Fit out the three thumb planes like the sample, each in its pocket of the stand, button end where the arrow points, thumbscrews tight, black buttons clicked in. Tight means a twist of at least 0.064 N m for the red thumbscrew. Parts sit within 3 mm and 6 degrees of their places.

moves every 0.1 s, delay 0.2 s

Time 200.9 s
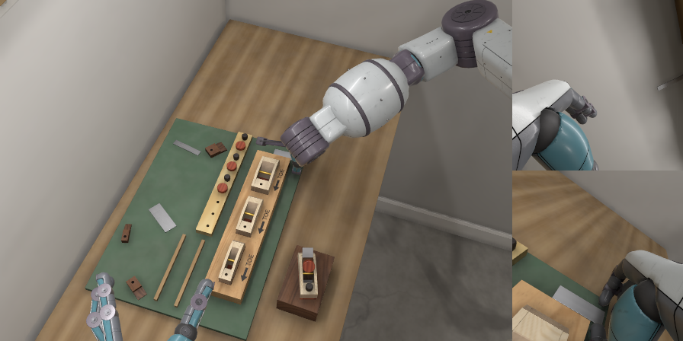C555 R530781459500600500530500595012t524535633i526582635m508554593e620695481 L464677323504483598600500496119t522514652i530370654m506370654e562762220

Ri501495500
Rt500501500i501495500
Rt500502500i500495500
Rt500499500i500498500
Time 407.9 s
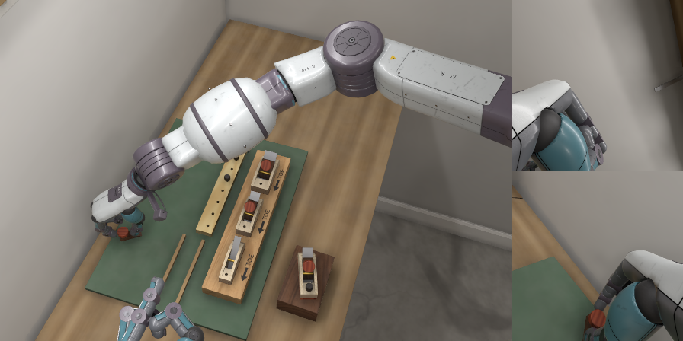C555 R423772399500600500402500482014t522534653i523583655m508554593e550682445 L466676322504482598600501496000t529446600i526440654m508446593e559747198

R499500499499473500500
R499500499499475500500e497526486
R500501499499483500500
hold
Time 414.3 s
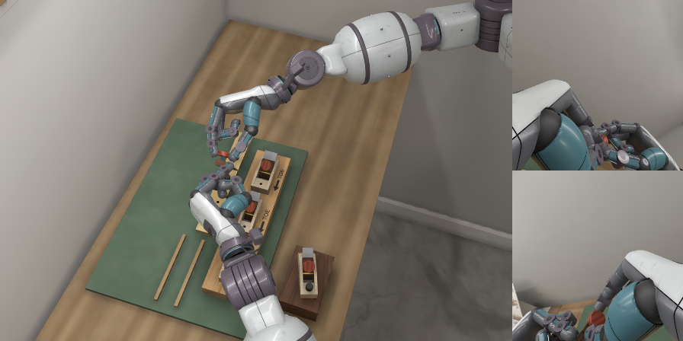C555 R483724423473543414405501530010t522538653i523578654m509556578e634688485 L488727409529509595596501470000t529446600i526440654m508446593e550769258

L488524516
L477515515
R500500500 L473506511
L472493505
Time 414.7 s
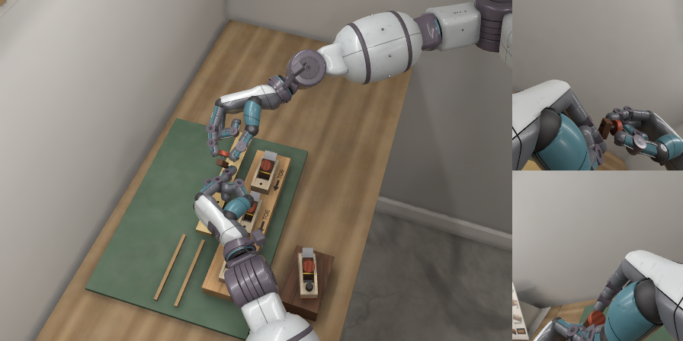C555 R483724423473543414405500531009t522538653i523578654m509556578e634688485 L484736415530509595595501470000t529446600i526441654m508446593e548769261

L475485500
L482477494
L492474489
L504473486e500500494
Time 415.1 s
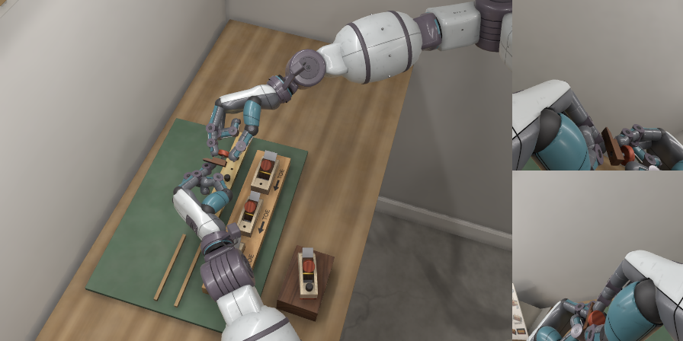C555 R483724423473543414405501531009t522538653i523578654m509556578e634687485 L474729415530509595595501470000t529446600i526440654m508446593e539764262

L515478485e508504492
L524487487e516508492
L528496490
L528509496500500500500
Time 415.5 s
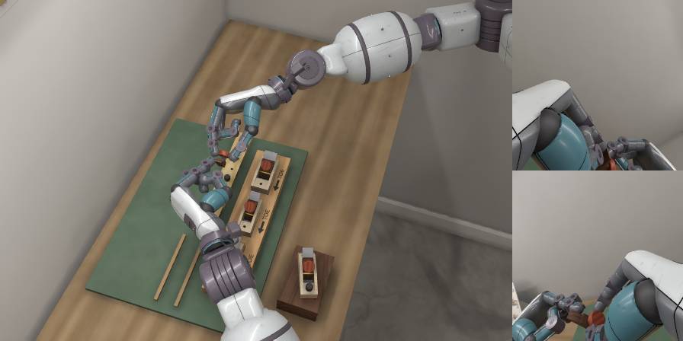C555 R483724423473543414405501531009t522538653i523578654m509556578e634688485 L480722409529509595596501471000t529446600i526440654m508446593e541765259

L524518502
L516524508
L505527512
L493526515
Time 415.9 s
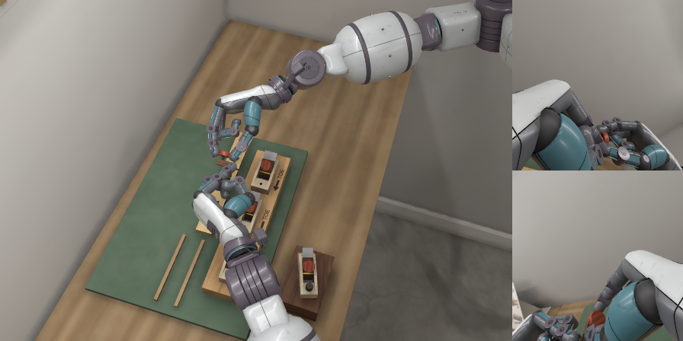C555 R484724423473543414405500531009t521538653i523578654m509556578e634688485 L489729410529509595596501471000t529446600i526440654m508446593e551770258

L483520515
L475510513
L471500509
L472489503
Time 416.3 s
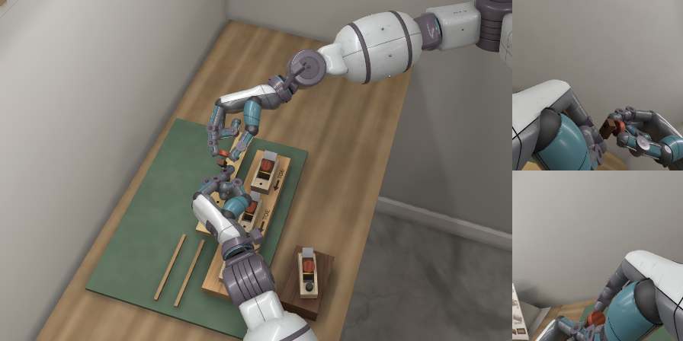C555 R483724423473543414405500531009t522538653i523578654m509556578e634687485 L481736416529509595596501470000t529446600i526441654m508446593e546768261

L478480497
L488474491
L498473487e494496494
L510476485
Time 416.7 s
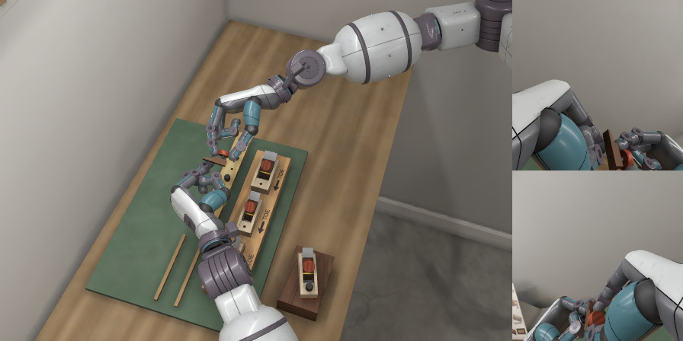C555 R483724423473543414405501531009t522538653i523578654m509556578e634687485 L474729415529509595596501470000t529446600i526440654m508446593e538763261

L519482485
L527493488
L529502493
L527514500
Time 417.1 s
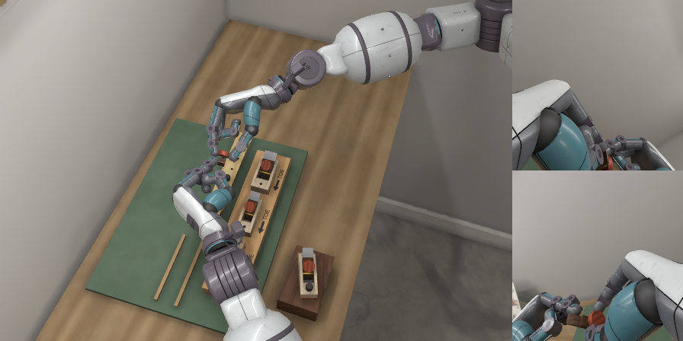C555 R483724423473543414405501530009t522538653i523578654m509556578e634688485 L480722409529509595596501471000t529446600i526440654m508446593e542765258

L520521505
L510527510
L499527514
L487523515
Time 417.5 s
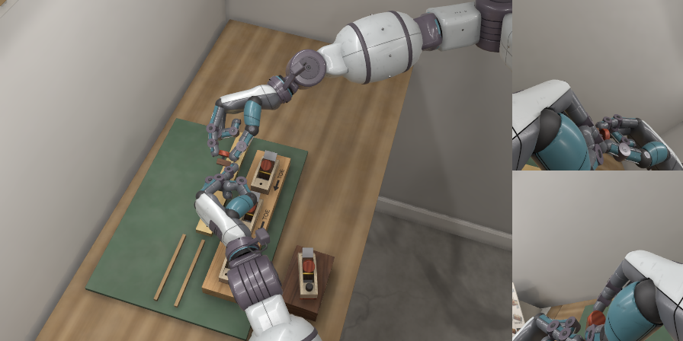C555 R484724423473543414405500531009t521538653i523578654m509556578e634688485 L489731411529509595596501471000t529446600i526440654m508446593e551770258

L478515514
L473504511
L471495506
L475484500e475486501
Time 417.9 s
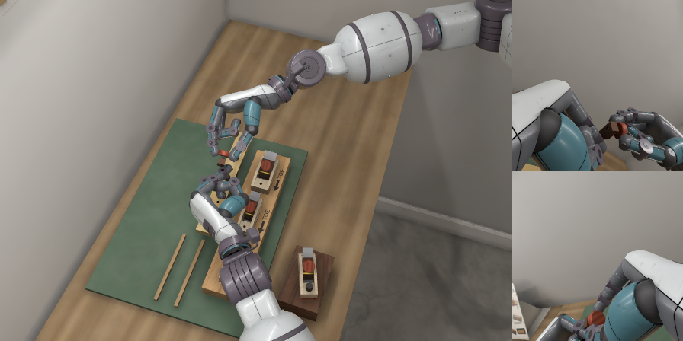C555 R483724423473543414405500531009t522538653i523578654m509556578e634687485 L480735416529509595595501470000t529446600i526441654m508446593e544767261

Rt503514496i502488497 L482477494
L493472489
L504474486i500500499
L516479485
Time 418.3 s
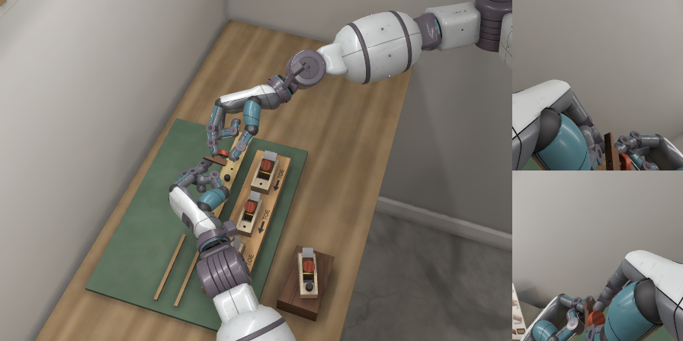C555 R483724423473543414405501531009t522538653i524579655m509556578e634687485 L474726413529509595596501470000t529446600i526440654m508446593e537762260

L524487486
L528498490i500499500
L528508496
L524518503i500498500
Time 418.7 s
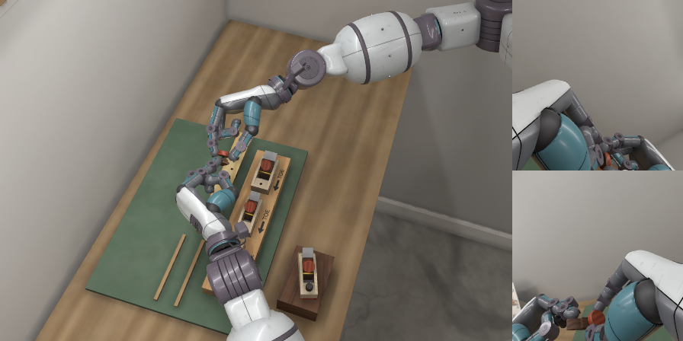C555 R484724423473543414405501531009t522538653i524579655m509556578e634688485 L482722409529509595596501471000t529446600i526441653m508446593e543766258

L516524508
L504527512i499497500
L493526515
L482519515i499496501
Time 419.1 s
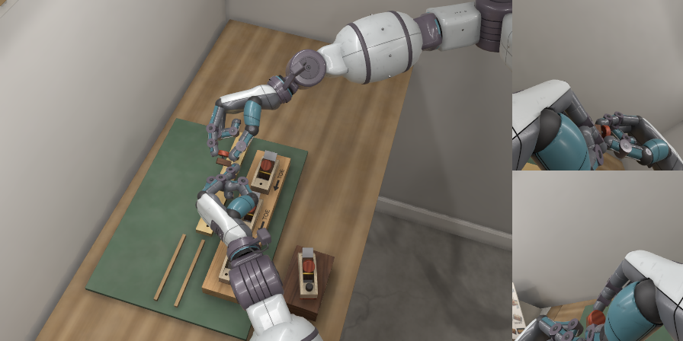C555 R484724423473543414405500531009t522538653i524579655m509556578e634688485 L489731411529509595596501471000t529446600i526441653m508446593e550769258

L475511513
L471498508i499495501e471486504
L472489503
L478479496i499495501
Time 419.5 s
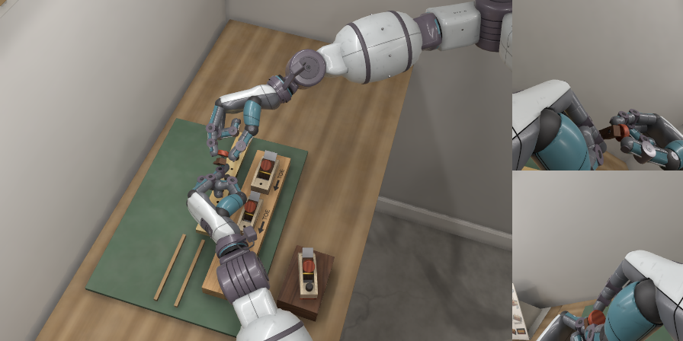C555 R483724423473543414405500531009t522538653i524579655m509556578e634687485 L480735417529509595595501470000t529446600i526440654m508446593e542766261

L487475492
L495478491i499495501
L500484492i499495501
L503491495
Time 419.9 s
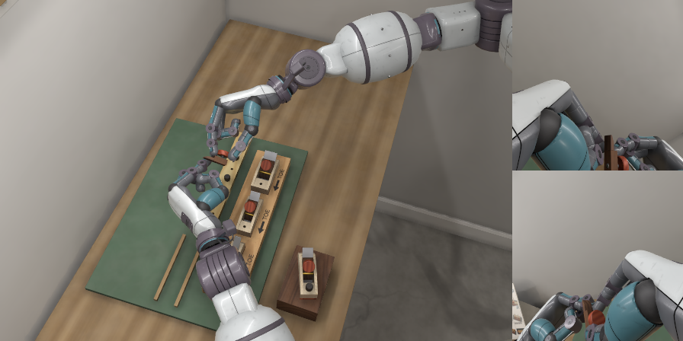C555 R483724423473543414405501531009t522538653i524579655m509556578e634688485 L473727414529509595596501471000t529446600i526439654m508446593e536762260

L503494496i499495501
L502496498
hold
hold
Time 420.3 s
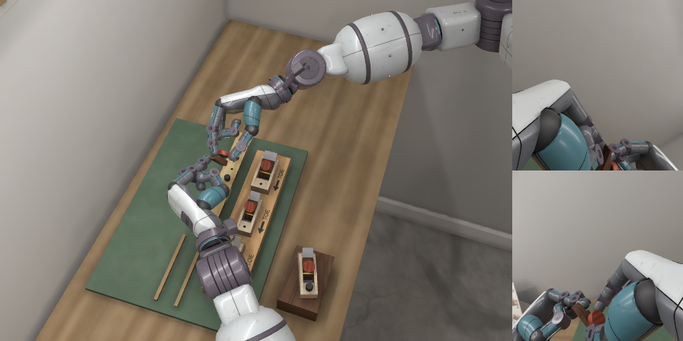C555 R483724423473543414405501531009t522538653i524579655m509556578e634688485 L474724412529509595596501471000t529446600i525438654m508446593e536762259

hold
L499502497
L497505494
L494510487
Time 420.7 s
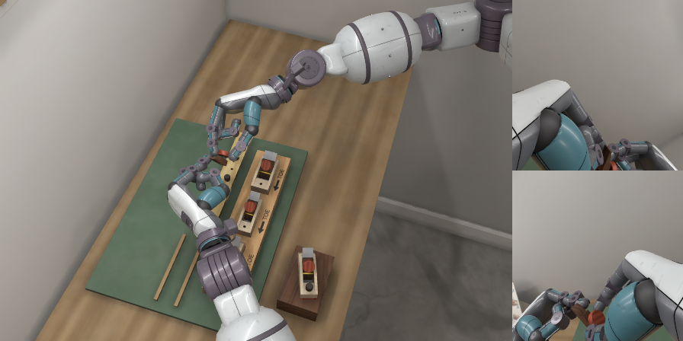C555 R483724423473543414405501531009t522538653i524579655m509556578e634688485 L474724412529509595596501471000t529446600i525438654m508446593e536762259

L492514481i500499500
R500500499501500500500t501513496 L489516472i500501500
R500500498503500500500 L488515466
R500501494507499499500 L490505461501499500500i500501500
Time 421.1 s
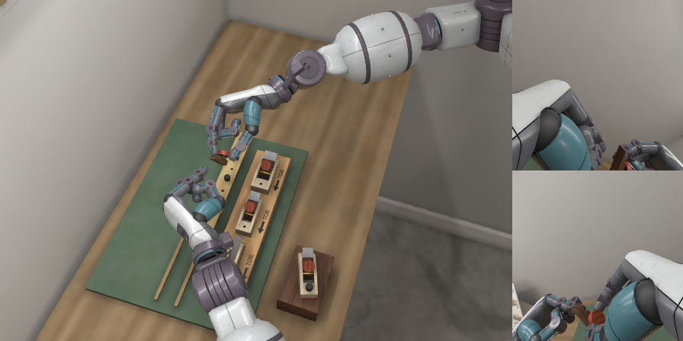C555 R483724423473543414405500531009t522539653i524579655m509556578e634687485 L471729405529509595596501471000t529446600i526439654m508446593e535760250

R500502490512498498500 L493493459502498500500
R501501487516497497500e487467505 L496477459502497500500
R501502486519497496500e484466504 L498466459503496500500
R501502485520497496500 L500461459504496499500
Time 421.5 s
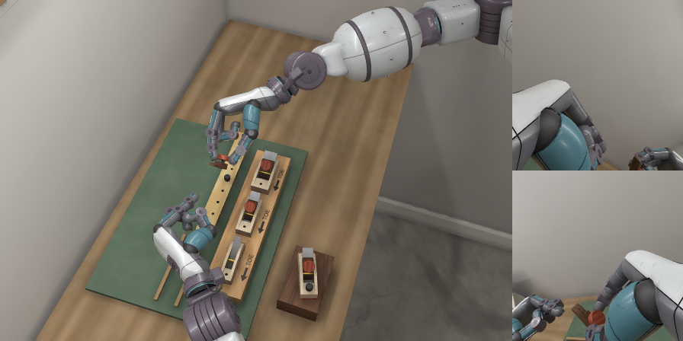C555 R484725419475556421404498528009t522539653i524579655m509556578e631679486 L468727388526507596596502474000t529446600i526440654m508446593e536756234

R500504485520496496500 L499462459504496499500
R500503485520496496500 L499461458504496499500e510493472
R499503485520496495500 L499462457505496499500
R499503484520496495500 L499464456505496499500
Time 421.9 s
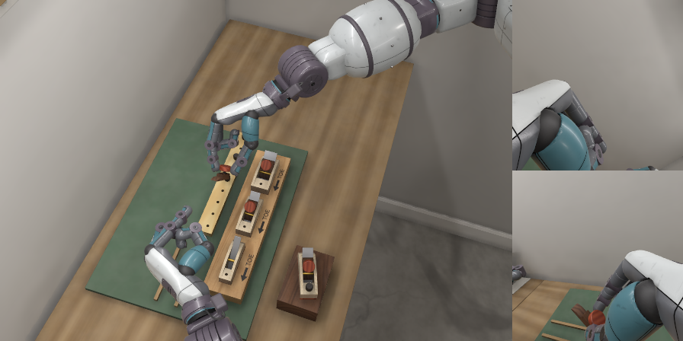C555 R484728414482576438403496523009t522539653i524579655m509556578e624671487 L468710371520502598598502480000t529446600i526440654m508446593e541755224

R500505483520495495500 L499465455505496500500
R500506483520495495500e470489495 L499465455505495500500
R500506483520495494500 L498466455505495499500
R500506483520495494500 L498468454506496499500
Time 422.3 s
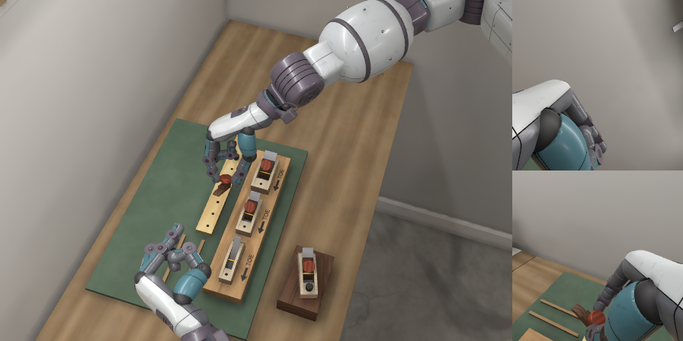C555 R485731407492593464401498515009t522539653i524579655m509556578e614668485 L467694350512495599599503488000t529446600i526440654m508446593e547752213

R500506483519495493500 L498468453506496499500
R500508483519494493500 L499471453506496499500
R499508483519494493500 L499473456506496499500
R500508483519495492500e456486482 L499480466505497500500
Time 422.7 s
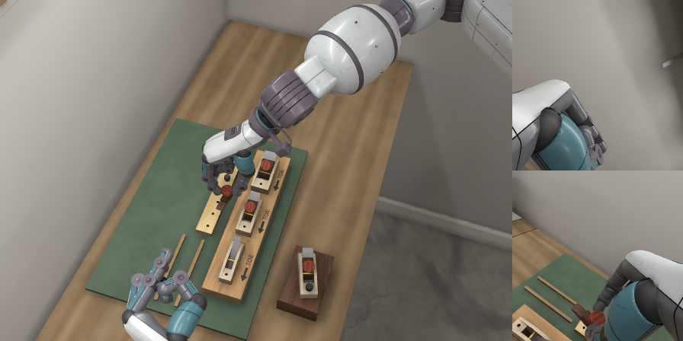C555 R485734402501599486400503509009t522539653i524579655m509556578e599664481 L466682333507488599600502493000t529446600i526440654m508446593e553747201

R500507482519495492500e455484479 L499487477503498500500
R499509482519495492500e454486477 L499493489
R499511483519495492500e454488474 L499498497501500500500
R500513483518495491500
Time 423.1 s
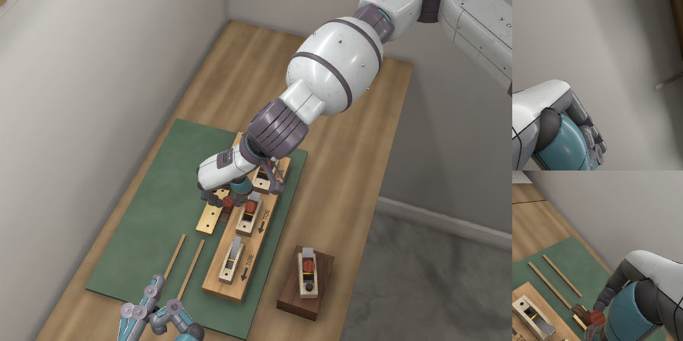C555 R485737397511598513401511504009t522539653i524579655m509556578e582658473 L466675322504483599600502496000t529446600i526440654m508446593e557743194

R499510483518494491500 L500499500
R500512482518495490500
R501513482518495490500
R500513482518496490500e457493460
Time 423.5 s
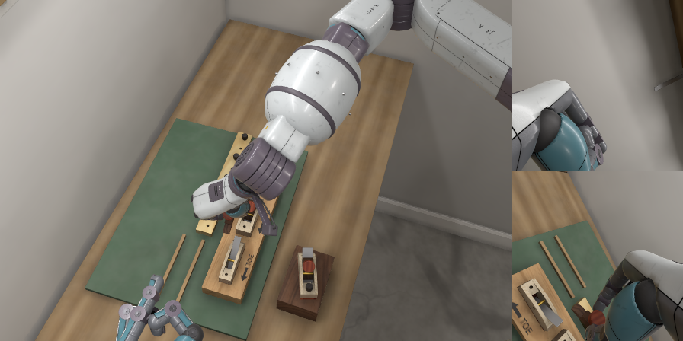C555 R486742391521590539403523501009t522539653i524579655m509556578e564655461 L466676322504483598600502496000t529446600i526440654m508446593e557743194

R500514483517496491500e460495460
R500515486514497492500e468500465
R501518490510497494500e476506473
R500515495506498497500
